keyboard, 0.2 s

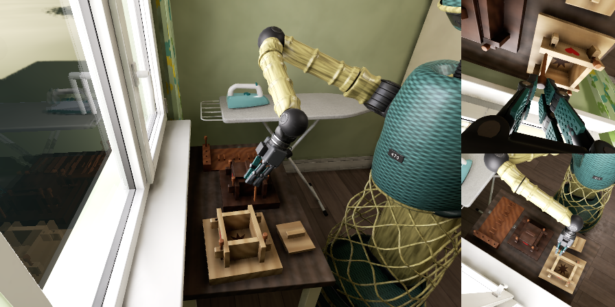R 81 562 700, -48 87 -7, 16 1 -99, 14. Camera 1557, 0 55 83, 100 -1 0

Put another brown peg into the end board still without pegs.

> d5 f18 s11 x14
